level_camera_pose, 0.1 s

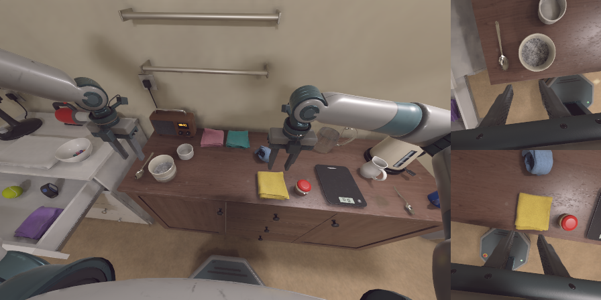R 197 458 329, 0 100 1, 100 0 -8, 51. L -364 457 377, 0 100 0, 100 0 -9, 56. Base. Head 5 48. Camera 783, 0 75 67, 100 0 0
R549614332500600501600500492051 L409614344500600500600500491056 B500500500 E500500

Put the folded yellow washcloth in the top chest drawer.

B501491500
